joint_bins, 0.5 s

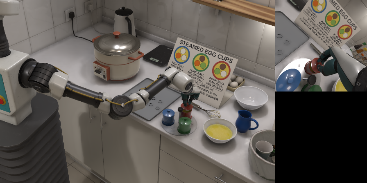R joints 30 58 63 59 -67 -17, 476 -662 99, 0 -1 -100, 99 -13 0, 6, tips 15 37 123, 23 58 125, 6 58 125, -10 43 56, -22 42 51. Torso joints 407. Base. Camera -952 -1046 1236, 73 34 -59, 42 -91 0

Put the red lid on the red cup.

127 127 127 128 130 128 0 128 128 128 128 128 128 128 128 128 128 128 128 128 128 128 128 128 128 128
